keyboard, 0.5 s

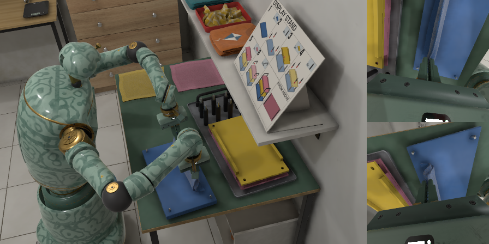R -32 1114 942, 4 98 19, -94 10 -32, 4. L -97 1113 1135, 16 98 -13, -94 10 -33, 4. Base. Camera 1237, -5 67 74, 100 7 0

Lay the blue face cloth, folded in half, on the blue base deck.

R> a20 f21 s7 i2 l4 x3 L> a20 f21 s7 i2 l4 x4
